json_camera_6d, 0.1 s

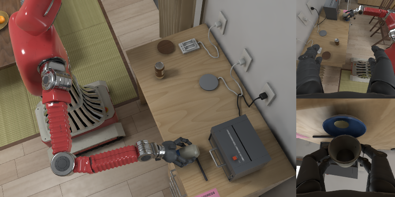R 186 246 1404, 86 12 49, -18 -83 52, 51, tips 19 -35 147, 18 32 146, -18 33 146, -18 -36 146. L -142 -484 1369, 34 90 29, -90 40 -19, 126, tips 18 74 147, 18 -74 147, -18 -74 147, -18 74 147. Camera 2160, -6 -44 -90
{"right": {"position": [0.186, 0.246, 1.404], "rotation": [-0.469, 0.541, 0.698, -0.184, -0.833, 0.522], "gripper": 0.051, "thumb": [0.019, -0.035, 0.147], "index": [0.018, 0.032, 0.146], "middle": [-0.018, 0.033, 0.146], "ring": [-0.018, -0.036, 0.146]}, "left": {"position": [-0.142, -0.484, 1.369], "rotation": [0.287, 0.197, -0.937, -0.897, 0.398, -0.191], "gripper": 0.126, "thumb": [0.018, 0.074, 0.147], "index": [0.018, -0.074, 0.147], "middle": [-0.018, -0.074, 0.147], "ring": [-0.018, 0.074, 0.147]}}

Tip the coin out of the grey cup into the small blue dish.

{"right": {"position": [0.183, 0.247, 1.403], "rotation": [-0.419, 0.525, 0.741, -0.163, -0.846, 0.507], "gripper": 0.037, "thumb": [0.018, -0.024, 0.144], "index": [0.018, 0.015, 0.142], "middle": [-0.018, 0.015, 0.142], "ring": [-0.018, -0.020, 0.143]}, "left": {"position": [-0.143, -0.484, 1.368], "rotation": [0.286, 0.197, -0.938, -0.897, 0.398, -0.190], "gripper": 0.126, "thumb": [0.018, 0.074, 0.147], "index": [0.018, -0.074, 0.147], "middle": [-0.018, -0.074, 0.147], "ring": [-0.018, 0.074, 0.147]}}
